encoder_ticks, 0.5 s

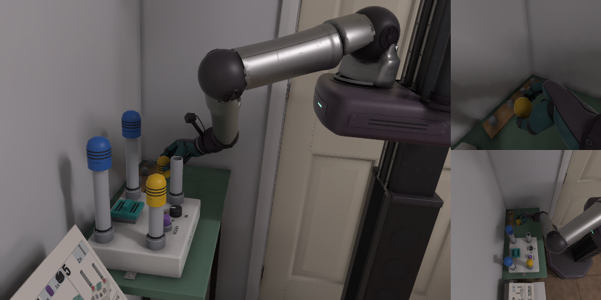R joints -28 105 -45 100 12 -50 123, 556 -162 92, 65 26 -72, 38 -92 1, 35, tips 15 21 124, 23 71 125, 6 71 125, -10 40 60, -21 40 54. Torso joints 842. Base. Camera 295 868 584, 7 -92 -38, -99 -10 8
1734,3239,1533,3185,2188,1478,3448,35,15,21,124,23,71,125,6,71,125,-10,40,60,-21,40,54,842,0,0,2048

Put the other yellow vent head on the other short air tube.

1699,3021,1448,3377,1988,1460,3504,21,17,46,117,22,57,122,5,59,121,-10,41,57,-21,41,52,842,0,0,2048
